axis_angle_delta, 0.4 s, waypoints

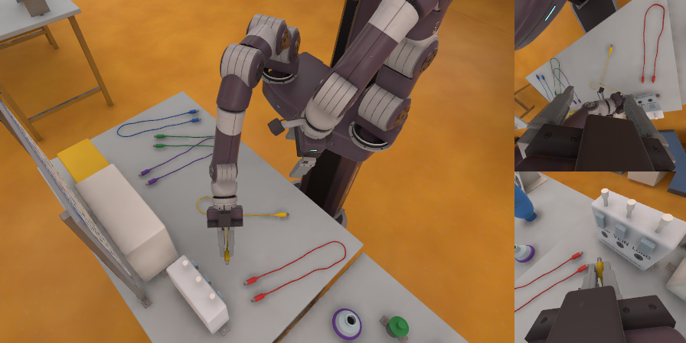R 554 121 119, 48 58 -66, 77 -64 0, 14. L 333 130 365, 3 -27 -96, 63 75 -19, 94. Base. Camera 745 424 966, -42 -42 -80, -73 68 2

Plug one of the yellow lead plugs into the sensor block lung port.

right position: 1.7 -1.2 -0.3; rotation: -0.02 0.00 -1.00 9.7; gripper: 0.0
left position: 0.1 0.0 0.0; rotation: 0.23 -0.97 -0.08 0.1
base: 0.0 0.0 0.0
